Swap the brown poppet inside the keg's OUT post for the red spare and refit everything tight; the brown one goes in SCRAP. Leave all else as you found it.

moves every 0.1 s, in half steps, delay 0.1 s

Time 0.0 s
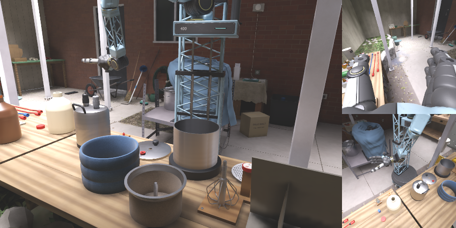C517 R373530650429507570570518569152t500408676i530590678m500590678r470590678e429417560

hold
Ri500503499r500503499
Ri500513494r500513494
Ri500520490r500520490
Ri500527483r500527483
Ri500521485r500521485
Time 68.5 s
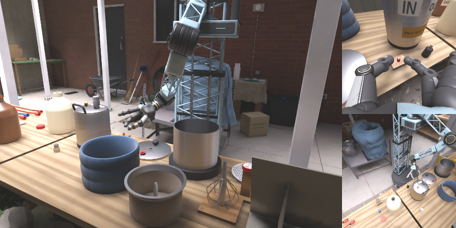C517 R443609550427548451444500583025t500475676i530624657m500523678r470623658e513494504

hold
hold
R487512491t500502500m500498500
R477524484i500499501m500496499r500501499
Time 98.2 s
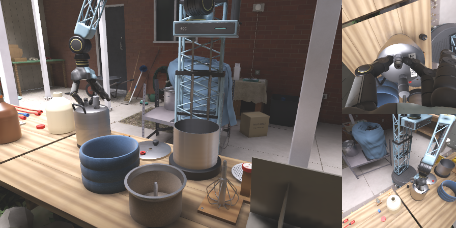C517 R392570534500600500579500562024t500474676i530610669m500521677r470609670e449400537

R500500500500570500500t500501500i500502499m500499500r500503498
R500500500500542500500t500499500m500500501r500505497
R503500499500518500500m500501500
Rt500499500
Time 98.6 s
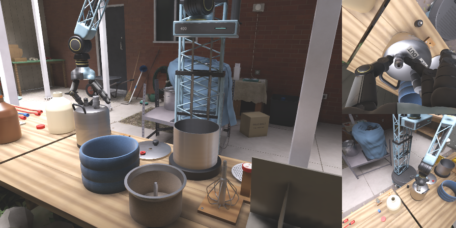C517 R392570533500600500598500521026t500473676i530611668m500523678r470611668e454403531

Rt500499500m500501499
Rt500496500m500503500
Rt500496500m500503500
Ri500501499r500501499
R500498500500492500500t500500499i500507494m500503500r500505496
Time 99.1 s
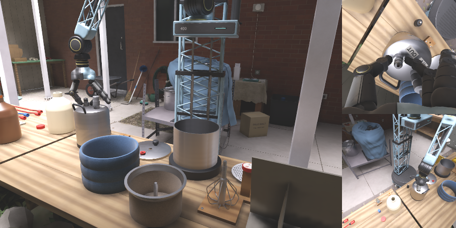C517 R393570533500600500598500521032t500470676i530611668m500525678r470611668e454403531

R498498499500478500500t500501500i500509493
R497500501500452500500i500511492r500507495
R499500502500422500500i500508494r500513489
R499500502500398500500i500504496
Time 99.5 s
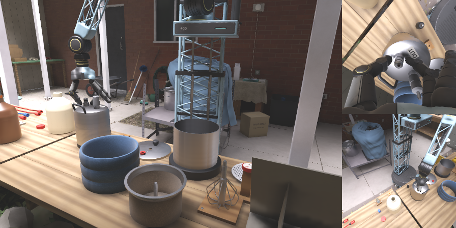C517 R392570533500600500593500537035t500470676i530620661m500528678r470613667e453402532

R499498502500388500500i500502498
R500500500498386499500r500505496
R500500500498386499500r500505496e462486557
R499500502498386499500t500503500i500501499m500498500
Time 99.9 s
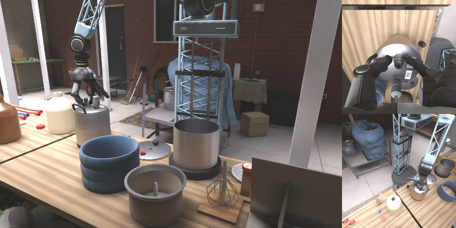C517 R392570534500600500541500591035t500470676i530624658m500528678r470621660e447399541

R497498501500386500500t500505500m500495500
R498498499500396500500
R500500500500424500500t500502499i500500501m500498499r500501499
R499500502498460499500t500504498i500496503m500495498r500499500
